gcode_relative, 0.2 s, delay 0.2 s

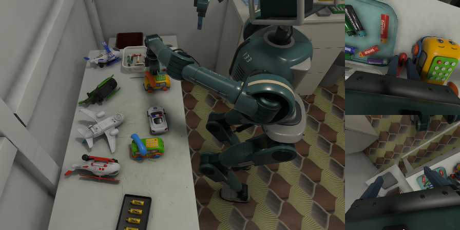R 342 -367 941, 0 0 -100, 0 100 0, 110. L 520 -93 763, 0 -1 -100, -31 95 -1, 22. Base. Camera 216 783 1614, 15 -60 -79, -97 -24 0

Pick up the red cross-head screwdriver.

T2 G91 G1 X0.0 Y0.0 Z0.0 A0.0 B0.0 C0.0 S16.1
